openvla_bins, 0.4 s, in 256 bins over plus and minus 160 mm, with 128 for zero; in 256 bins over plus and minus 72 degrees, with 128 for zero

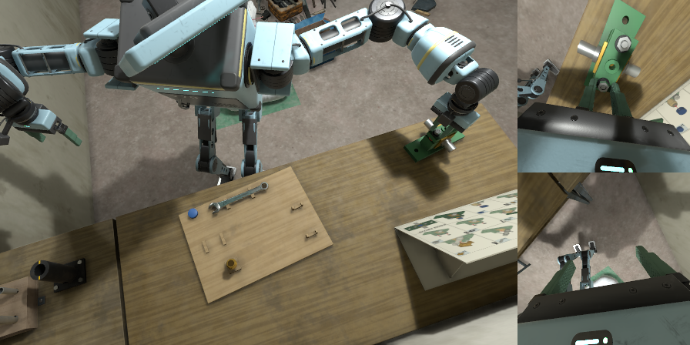R -590 -97 895, 8 42 90, -98 -11 14, 110. L 572 -133 962, 8 42 90, 60 71 -38, 26. Base. Camera 973, -8 -41 -91

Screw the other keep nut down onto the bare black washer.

128 128 128 128 128 128 255 128 128 128 122 95 58 61 128 128 128
